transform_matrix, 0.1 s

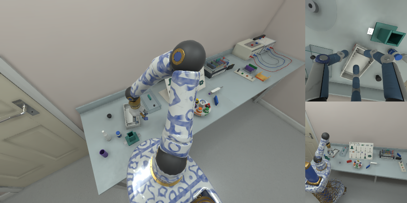R 396 -15 918, 3 -4 -100, 34 94 -3, 45, tips 0 -30 147, 26 15 147, -26 15 146. Base. Camera 5 112 1597, 53 -32 -78, -52 -86 0
matrix: -0.940 0.340 0.027 0.396 0.338 0.940 -0.040 -0.015 -0.039 -0.028 -0.999 0.918; gripper: 0.045; thumb: 0.000 -0.030 0.147; index: 0.026 0.015 0.147; middle: -0.026 0.015 0.146
base: 0.000 0.000 0.000

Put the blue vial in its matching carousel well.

matrix: -0.969 0.246 0.019 0.399 0.246 0.969 -0.021 0.042 -0.023 -0.016 -1.000 0.918
